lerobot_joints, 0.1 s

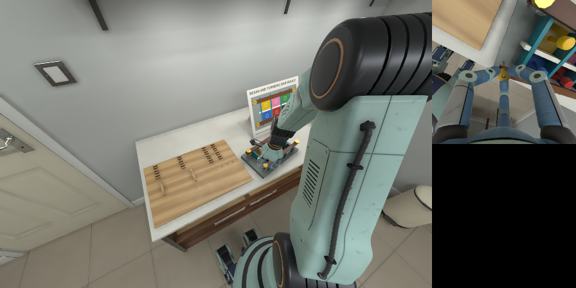R joints 34 15 127 10 30 44, 294 -214 884, 1 -1 -100, 5 -100 1, 17, tips 0 -16 146, 14 8 146, -16 9 147. Torso joints 240. Base. Head -26 49. Camera 46 176 1485, 59 -29 -75, -43 -90 0
{"j1.pos": 34.2, "j2.pos": 14.8, "j3.pos": 126.8, "j4.pos": 10.0, "j5.pos": 30.3, "j6.pos": 44.5, "grip.pos": 12, "thumb_x.pos": 0.0, "thumb_y.pos": -16.1, "thumb_z.pos": 146.4, "index_x.pos": 13.6, "index_y.pos": 7.5, "index_z.pos": 145.9, "middle_x.pos": -15.5, "middle_y.pos": 9.5, "middle_z.pos": 146.9, "t1.pos": 239.9, "forward.pos": 0.0, "left.pos": 0.0, "turn_left.pos": 0.0, "pan.pos": -25.7, "tilt.pos": 48.6}

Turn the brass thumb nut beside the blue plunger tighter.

{"j1.pos": 34.3, "j2.pos": 14.5, "j3.pos": 127.1, "j4.pos": 10.0, "j5.pos": 30.4, "j6.pos": 49.9, "grip.pos": 2, "thumb_x.pos": 0.0, "thumb_y.pos": 6.6, "thumb_z.pos": 133.5, "index_x.pos": -17.4, "index_y.pos": -0.8, "index_z.pos": 125.9, "middle_x.pos": 11.1, "middle_y.pos": -13.7, "middle_z.pos": 124.9, "t1.pos": 239.9, "forward.pos": -0.1, "left.pos": -0.1, "turn_left.pos": 0.0, "pan.pos": -25.9, "tilt.pos": 48.7}
